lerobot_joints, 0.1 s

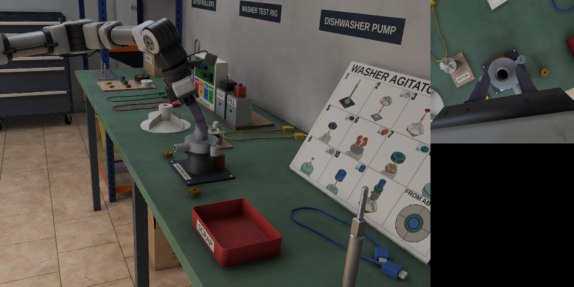R joints -38 95 84 96 106 82 -58, 855 -100 133, 43 -1 -90, -2 -100 0, 55. Torso joints 600. Camera 719 -1073 448, 16 92 -35, 99 -16 4
{"j1.pos": -37.7, "j2.pos": 95.0, "j3.pos": 83.8, "j4.pos": 96.4, "j5.pos": 106.1, "j6.pos": 81.9, "j7.pos": -58.5, "grip.pos": 50, "t1.pos": 600.3}

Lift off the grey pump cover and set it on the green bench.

{"j1.pos": -37.7, "j2.pos": 93.7, "j3.pos": 85.3, "j4.pos": 96.3, "j5.pos": 107.7, "j6.pos": 80.5, "j7.pos": -58.7, "grip.pos": 50, "t1.pos": 600.3}
